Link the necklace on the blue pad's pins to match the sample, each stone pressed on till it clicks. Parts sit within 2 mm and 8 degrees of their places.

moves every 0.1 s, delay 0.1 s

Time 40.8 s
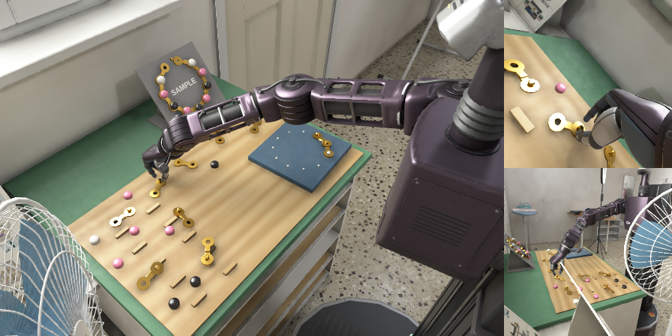C546 R440691430500600500413500549009t512524604i513554606m505537562r492534555l482533550e526628426

hold
hold
hold
R501498500
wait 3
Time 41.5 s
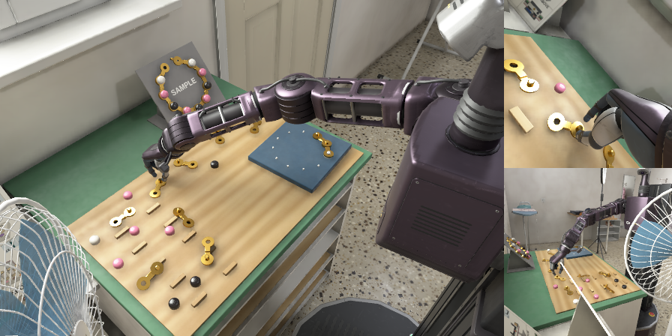C546 R440691430500600500413500549009t512524604i513554606m505537562r492534555l482533550e526628426

R501503500
R501506501501501500500
R501508501
R500508499t500505500i501494500
R500506498
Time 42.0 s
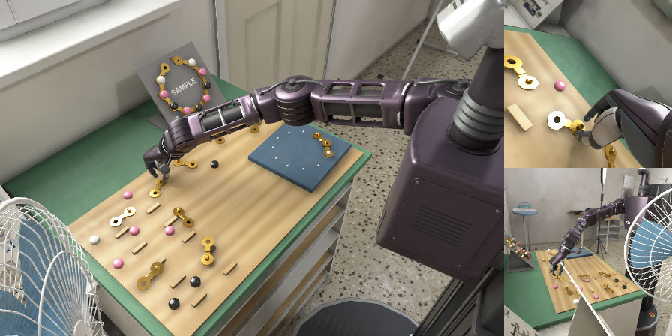C546 R440693431500600501413500549009t512524604i513554606m505537562r492534555l482533550e525630425

R500503498t500505500i501493500
Rt500505500i500493500
Ri500496500
Rt501503499i501494498
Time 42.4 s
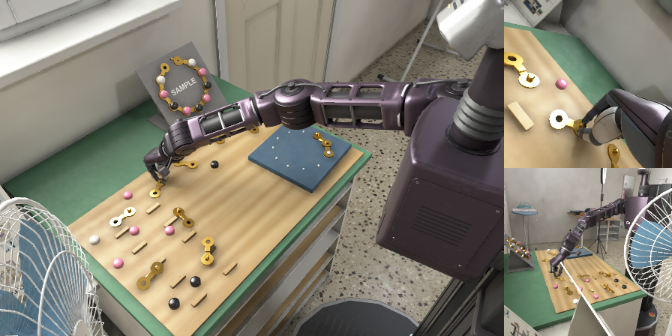C546 R440694431500600501413500549002t512529605i513549606m505537562r492534555l482533550e525630424

Rt501507497i502490496m500500498r500500498l500500499
Rt502512496i503486494m500500497l500500498
R501497499t501512496r500500497l501500498
R501491499t501511496i502488495m500500497l501501498e501491505
